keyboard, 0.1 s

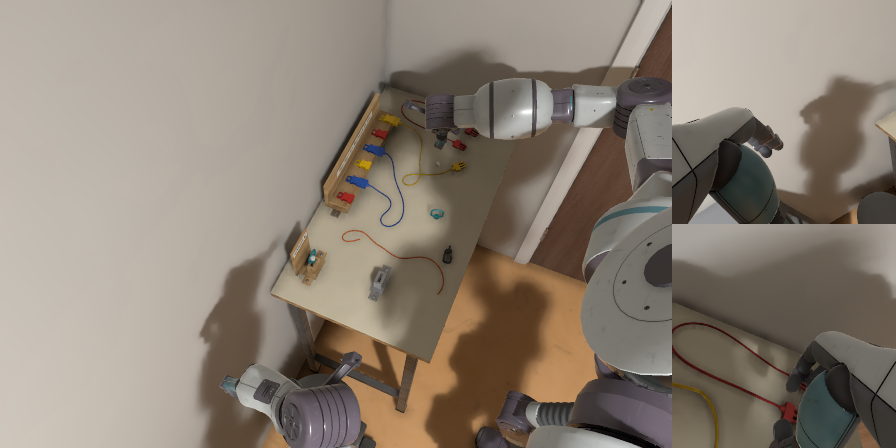R 263 1310 1034, -1 100 0, 65 1 76, 23, tips 23 28 133, 25 88 135, 9 54 92. L -154 1000 221, 0 100 0, 90 0 -44, 119, tips 21 14 152, 30 -130 154, 6 -130 154. Base. Camera 2130, -4 87 50, 100 5 0

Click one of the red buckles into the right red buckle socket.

R> d7 f2 s3 e1 x1
